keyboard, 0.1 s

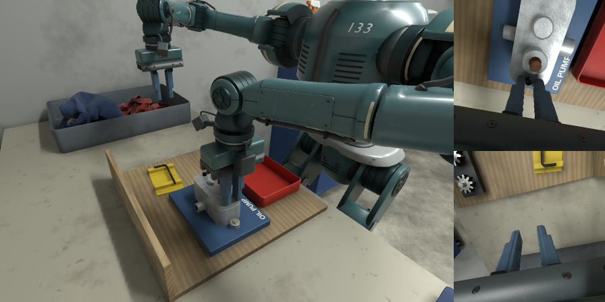R -174 232 699, 1 100 1, -83 1 -55, 24. L 13 336 390, -1 100 -1, 83 1 56, 14. Base. Camera 432, 0 51 86, 100 -1 0

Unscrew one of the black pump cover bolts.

L> a3 f1 s2 x1
